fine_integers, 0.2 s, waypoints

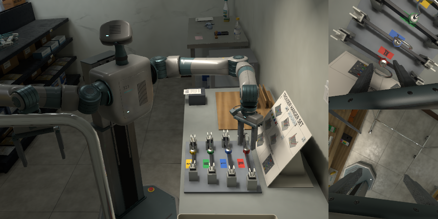R 221 -566 283, 0 0 -100, -54 -84 0, 128. L 664 169 123, 0 0 -100, -98 19 0, 60. Base. Camera 1255 -946 974, -62 63 -47, 74 67 -8
22056,-56636,28332,30138,-8797,-12,12800,66448,16936,12296,-20011,24197,-16,6024,0,0,0

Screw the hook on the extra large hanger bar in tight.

22064,-56688,28314,30186,-8810,21,12800,66419,16873,12325,-29180,11568,45,6023,-25,-45,2
